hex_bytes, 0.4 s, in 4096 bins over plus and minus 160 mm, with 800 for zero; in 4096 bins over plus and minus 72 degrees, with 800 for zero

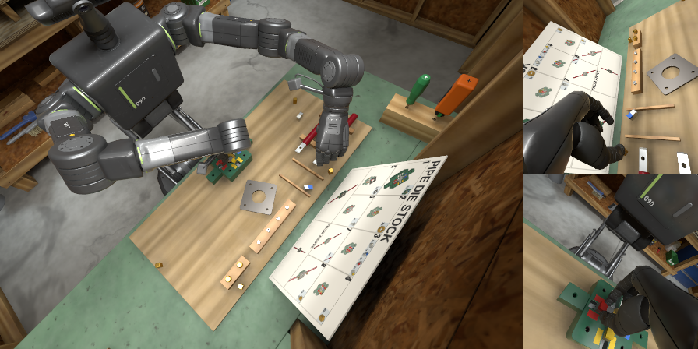R -196 676 361, 3 100 -3, -76 5 65, 1, tips 16 34 124, 17 56 126, 7 45 63, -10 43 56, -22 42 51. L 101 614 326, 0 100 0, 17 0 99, 22, tips 15 -21 125, 15 -72 126, 6 -44 75, -10 -40 67, -22 -39 60. Base. Camera 742, -9 91 40, 99 10 0

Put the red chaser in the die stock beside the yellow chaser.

8027F88317E2801800FE77EA8087F68008008008008008008008008008008008008008017FF800800800C57800800800800800800800800800800800800800800800800800800
